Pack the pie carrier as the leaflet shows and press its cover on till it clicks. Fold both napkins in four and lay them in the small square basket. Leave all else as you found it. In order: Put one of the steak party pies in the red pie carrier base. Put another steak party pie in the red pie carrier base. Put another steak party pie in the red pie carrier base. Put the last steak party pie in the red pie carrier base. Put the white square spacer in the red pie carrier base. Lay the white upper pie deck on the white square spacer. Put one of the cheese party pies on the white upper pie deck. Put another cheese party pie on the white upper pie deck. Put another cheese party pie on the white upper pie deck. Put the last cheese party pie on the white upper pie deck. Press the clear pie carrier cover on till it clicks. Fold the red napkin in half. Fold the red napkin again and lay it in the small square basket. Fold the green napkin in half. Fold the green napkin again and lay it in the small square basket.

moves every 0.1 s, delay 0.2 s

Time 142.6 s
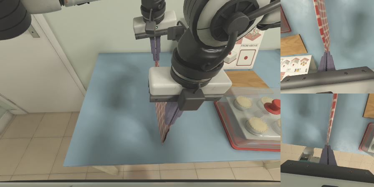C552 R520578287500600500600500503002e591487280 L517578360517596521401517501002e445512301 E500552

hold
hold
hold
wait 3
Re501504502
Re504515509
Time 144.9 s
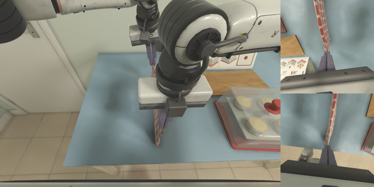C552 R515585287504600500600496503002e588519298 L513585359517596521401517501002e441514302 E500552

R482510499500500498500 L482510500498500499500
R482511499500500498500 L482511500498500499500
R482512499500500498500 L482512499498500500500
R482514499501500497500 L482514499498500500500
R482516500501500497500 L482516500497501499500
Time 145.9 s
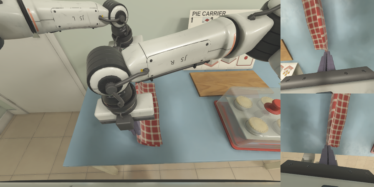C552 R496599287516599500599484503002e559524304 L493599359520597513402520500002e424521302 E500552

R485515500501500497500 L485515500498500498500
R486515499501500498500 L486515500498500499500
R487515499500500498500 L487515499498500499500
R486515500500500498500 L486515500498500498500
R486515500500500497500 L486515500499500498500
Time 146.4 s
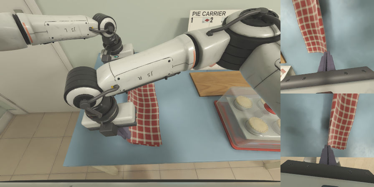C552 R487608286521598500598479502002e546528303 L485608359522597509403522500002e418527302 E500552

R487514499 L488514500499500498500
R489512499501500498500 L490512499
R492509500 L491509500499500499500
R494506500500500499500 L494506500
R498503500
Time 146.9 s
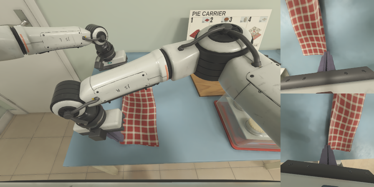C552 R480616286526597501597474502002e536533301 L478616358525597506403525499002e412532300 E500552

hold
hold
hold
R500498500500500500538 L500499500500500500538
R500497500 L500497500
hold
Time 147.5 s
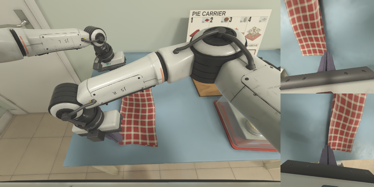C552 R480617286526597500597474502002e534534300 L477617359526597506403526499002e412533300 E500552

hold
hold
hold
hold
hold
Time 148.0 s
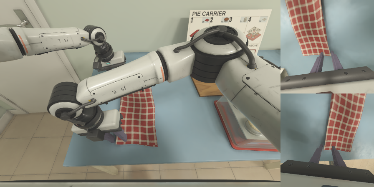C552 R480616286526597500597474502040e534534300 L477616359526597506403526499040e412533300 E500552

R499491500500500502500 L498491500500500501500
R498482500500500504500 L495482499500500502500
R501477502500500506500 L494477497500500503500
R504477503500501506500 L493478494499499504500
R507484505500506505500 L495484494498494504500
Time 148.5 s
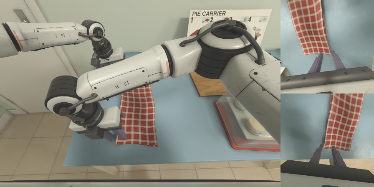C552 R479611286522598501598478502040e536532301 L476611358524597506403524499040e411530300 E500552

R510491505501511504500 L496491494497489503500
R515495508501514503500 L497496492497485502500e500487498
R521495510501516504500 L496495491497483503500e500487498
R524495511501518504500 L496495489496483503500
R524495512501518504500 L497495487496483503500
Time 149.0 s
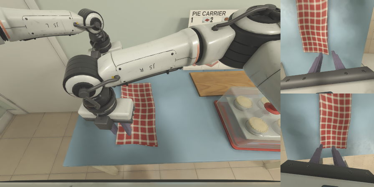C552 R485604290513599499598487485040e548527303 L473604354517598506404518480040e410523298 E500552

R523495513501517504500 L496496487496483503500
R522495513501517504500 L497496487496483503500
R520496513501517503500 L498496486496482503500
R518497514501517503500 L498497486497482503500
R516499515501518503500 L498498486497483503500
